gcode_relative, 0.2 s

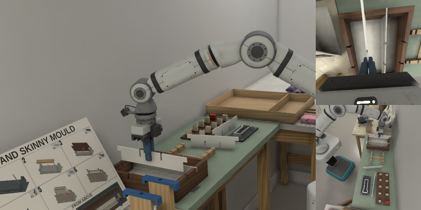R 582 441 103, -1 0 -100, 35 -94 0, 3. Camera -549 1188 662, 79 -55 -27, -59 -80 -8

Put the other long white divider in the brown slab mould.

G91 G1 X1.1 Y0.1 Z-5.7 A0.0 B0.0 C0.0 S0.2
